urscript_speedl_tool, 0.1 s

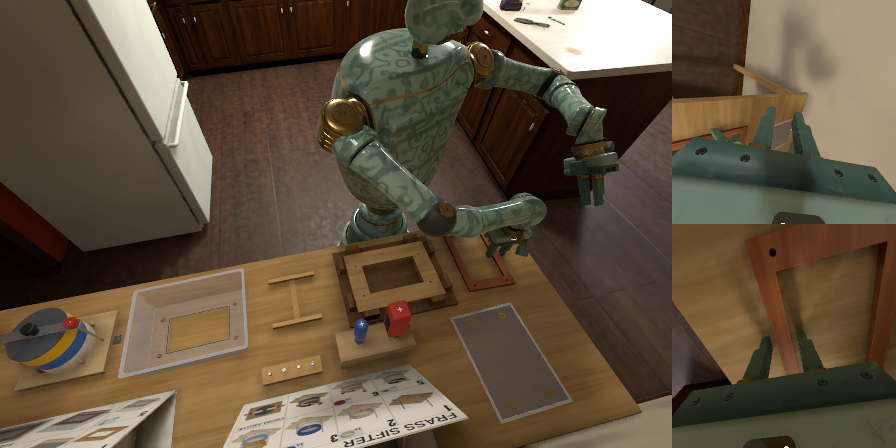R 487 849 547, -1 100 0, -99 -1 -16, 34. L 673 637 570, 17 71 -68, 17 -70 -69, 24. Base. Camera 854, -2 78 62, 100 2 0

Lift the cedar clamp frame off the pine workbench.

speedl(in_tool([0.000, 0.000, 0.000, 0.03, 0.00, -0.04]), a=5) # right
rq_move(182) # right
speedl(in_tool([0.000, 0.000, 0.000, 0.00, 0.00, 0.00]), a=5) # left
rq_move(199) # left
set_base([0.000, 0.000, 0.00])
